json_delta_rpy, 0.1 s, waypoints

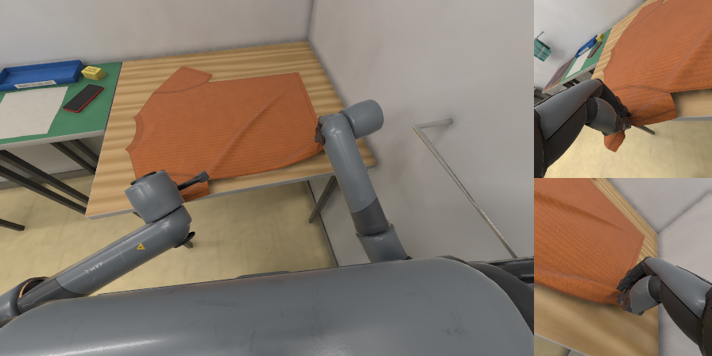R 533 -236 42, 0 -7 -100, 100 6 -1, 0, tips 18 43 121, 25 60 125, 6 60 125, -13 53 121. L 386 220 42, -1 0 -100, -81 -59 0, 0, tips 16 -37 124, 24 -52 125, 6 -52 124, -13 -48 121. Base. Camera 117 -7 563, 50 -5 -86, -10 -99 0

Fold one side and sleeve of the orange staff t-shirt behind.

{"right": {"position": {"x": -3.6, "y": -9.7, "z": -0.7}, "rotation": {"roll": -1.8, "pitch": 0.2, "yaw": -0.7}, "thumb": {"thumb_x": 3.0, "thumb_y": 22.3, "thumb_z": -11.6}, "index": {"index_x": -2.0, "index_y": -19.4, "index_z": -8.2}, "middle": {"middle_x": 0.0, "middle_y": -10.5, "middle_z": -4.7}, "ring": {"ring_x": -0.1, "ring_y": 0.6, "ring_z": 0.0}}, "left": {"position": {"x": -0.3, "y": -2.7, "z": -0.1}, "grip": 0.01, "thumb": {"thumb_x": 5.2, "thumb_y": -37.1, "thumb_z": -17.9}, "index": {"index_x": -2.1, "index_y": 22.7, "index_z": -10.6}, "middle": {"middle_x": 0.0, "middle_y": 9.9, "middle_z": -5.4}, "ring": {"ring_x": 0.0, "ring_y": -0.2, "ring_z": 0.0}}, "base": {"forward": 0.1, "left": 0.0, "turn_left": 0.1}}
